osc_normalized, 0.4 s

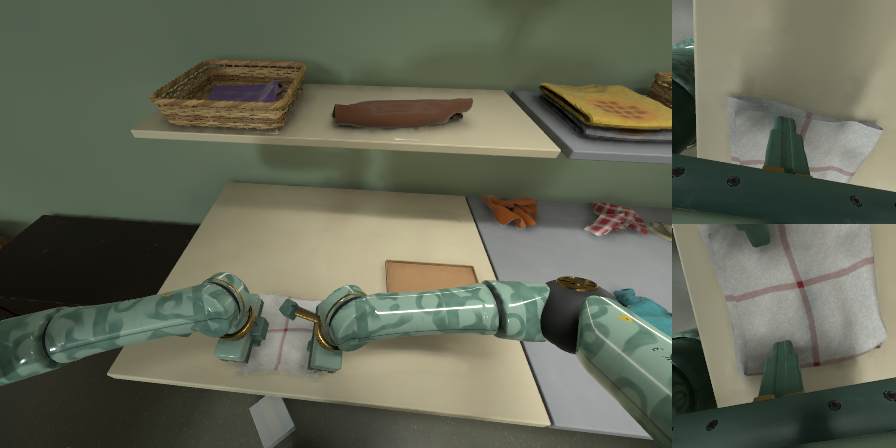R 328 75 837, 9 34 -93, 99 1 10, 0. L 328 199 836, 11 -1 -99, 99 0 11, 0. Base. Head 6 46. Camera 136 8 1405, 69 7 -72, 10 -99 0

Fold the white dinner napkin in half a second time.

[-0.084, -0.003, -0.001, 0.005, 0.031, -0.003, 0.99, -0.082, -0.005, -0.001, 0.010, 0.031, 0.001, 1.00, 0.000, 0.000, 0.000, 0.000, 0.000]
